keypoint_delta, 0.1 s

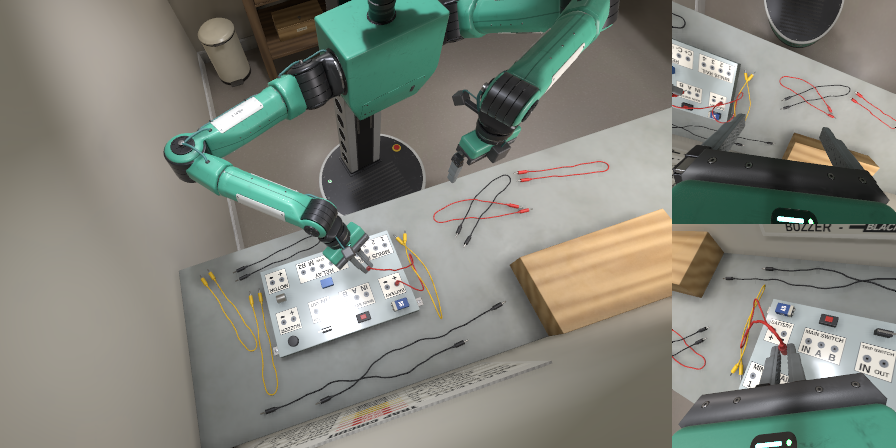R -4 875 243, 50 79 -35, -69 12 -71, 11. L 254 687 422, 0 100 0, 89 0 46, 110. Base. Camera 1033, -9 92 39, 100 10 0

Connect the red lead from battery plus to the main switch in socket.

R494530482497485465512478479 L499500500501500500501500500 B500500500
